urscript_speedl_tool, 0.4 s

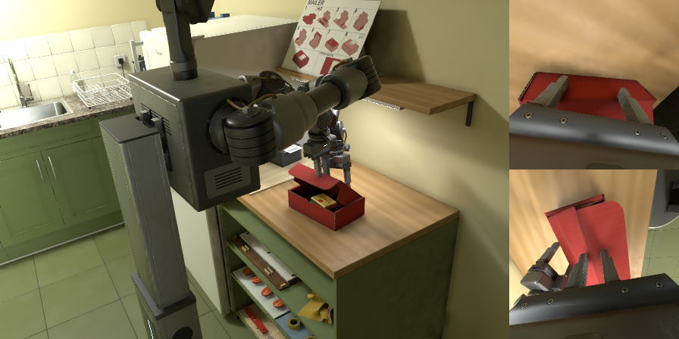R 175 660 1314, 7 100 5, -81 8 -58, 23. L 246 780 1424, 5 96 -26, 59 -24 -77, 89. Base. Camera 843, -4 43 90, 100 8 0

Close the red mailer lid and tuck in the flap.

speedl(in_tool([0.001, 0.018, 0.052, 0.52, 0.01, 0.00]), a=5) # right
rq_move(140) # right
speedl(in_tool([0.000, 0.000, 0.000, 0.00, 0.00, 0.00]), a=5) # left
rq_move(49) # left
set_base([0.000, 0.000, 0.000])
